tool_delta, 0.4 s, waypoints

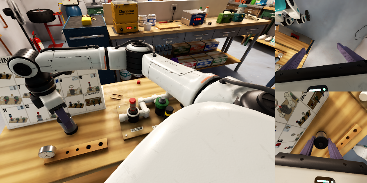R -288 420 292, 0 100 0, 72 0 -70, 49. L -493 150 -244, 0 100 0, -64 0 -77, 128. Base. Head -50 42. Camera 489, 0 67 74, 100 0 0

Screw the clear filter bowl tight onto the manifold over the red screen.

R528515450501500469490 L500500501 B500500500 E501500
